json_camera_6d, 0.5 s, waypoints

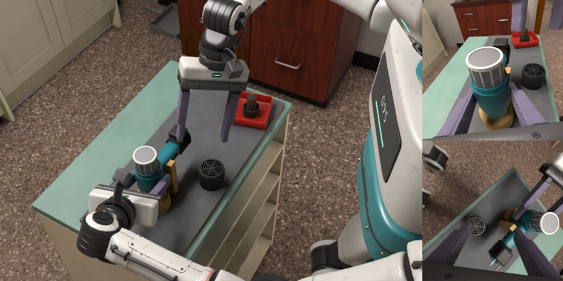R -18 -12 1013, -15 82 55, -97 -2 -25, 83. L -130 81 1047, 22 -29 93, 97 16 -18, 59. Base. Camera 1721, -3 -66 -75
{"right": {"position": [-0.018, -0.012, 1.013], "rotation": [0.193, 0.574, -0.796, -0.969, -0.016, -0.247], "gripper": 0.083}, "left": {"position": [-0.130, 0.081, 1.047], "rotation": [0.095, -0.944, -0.317, 0.971, 0.158, -0.179], "gripper": 0.059}, "base": [0.000, 0.000, 0.000]}

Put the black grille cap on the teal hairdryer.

{"right": {"position": [0.001, 0.051, 1.099], "rotation": [0.640, 0.565, -0.521, -0.768, 0.497, -0.404], "gripper": 0.083}, "left": {"position": [-0.130, 0.082, 1.047], "rotation": [0.091, -0.945, -0.314, 0.971, 0.154, -0.184], "gripper": 0.049}, "base": [0.000, 0.000, 0.000]}
